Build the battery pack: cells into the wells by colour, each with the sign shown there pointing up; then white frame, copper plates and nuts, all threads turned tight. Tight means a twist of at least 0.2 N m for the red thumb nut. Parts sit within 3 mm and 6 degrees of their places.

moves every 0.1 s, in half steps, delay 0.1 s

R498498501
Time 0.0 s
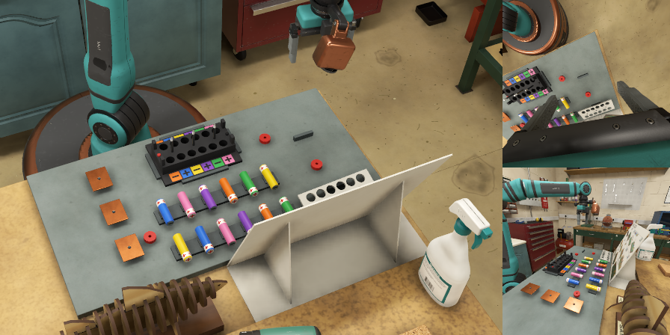C550 R549791580500600500597500526110

B499502500
B496509500
B492519500
B487529500
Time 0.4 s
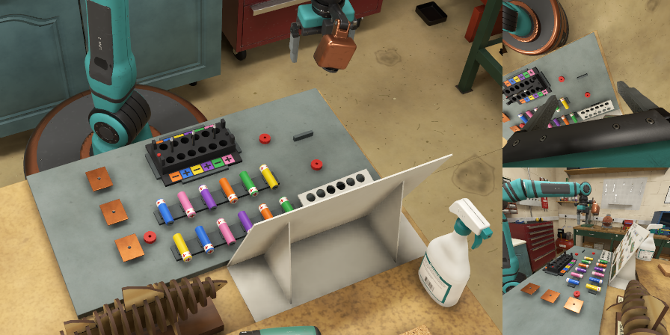C550 R550791581500600500597500526110

B484538500
B480546500
B477553500
B474559500
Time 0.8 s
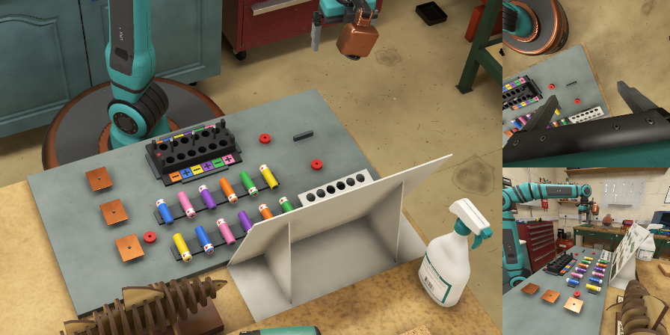C550 R564791592500600500597500526110

B473563500
B472566500
B471568500
B471568500
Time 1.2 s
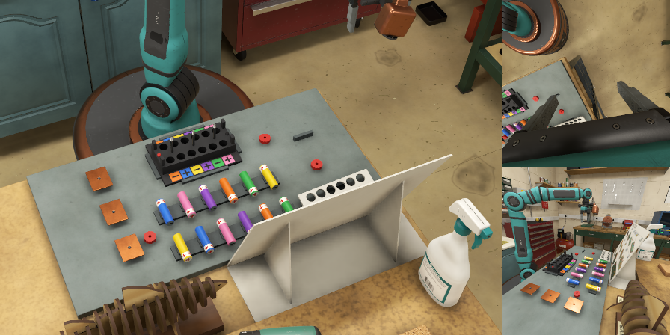C550 R586791609500600500597500526110

B471567500
B472563500
B474559500
R496496501 B477553500
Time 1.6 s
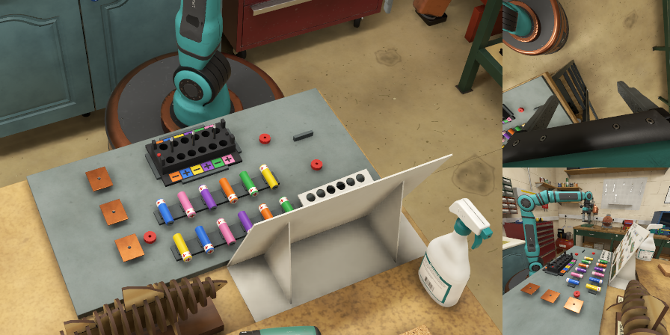C550 R608791627500600500597500526110

B480547500
B484538500
B487530500
B491520500
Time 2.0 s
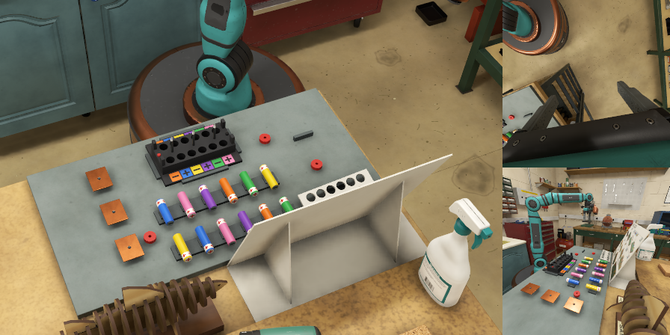C550 R624791639500600500597500526110

B495510500
hold
hold
hold
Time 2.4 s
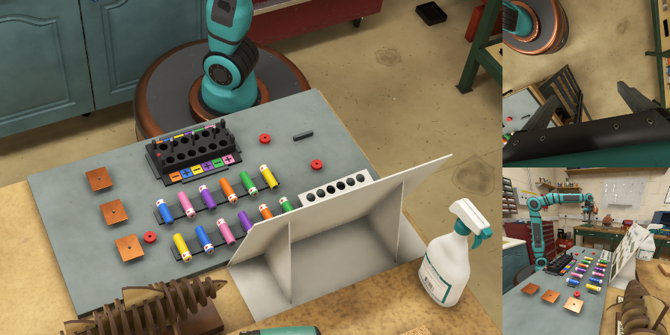C550 R626791641500600500597500526110

hold
hold
hold
R477502486500514500500
R454506469500528500500
